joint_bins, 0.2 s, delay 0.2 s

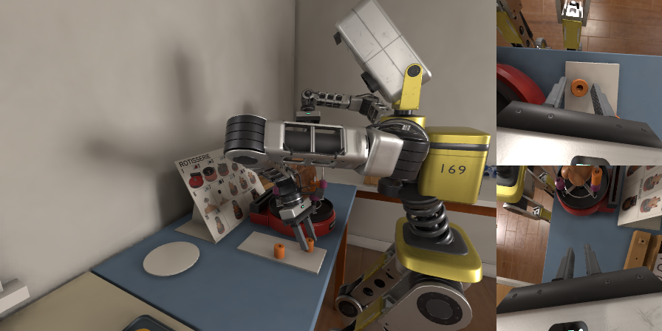R joints 133 66 -122 86 -45 101 90, 396 -331 290, -18 46 -87, 93 37 0, 20. L joints 101 35 -126 124 -73 67 68, 242 142 37, -41 6 -91, 15 99 0, 46. Torso joints 381. Base. Camera 63 768 435, 51 -83 -24, -86 -51 -3

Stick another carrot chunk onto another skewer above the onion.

128 128 128 128 128 128 128 46 128 128 128 128 128 128 128 108 128 128 128 128
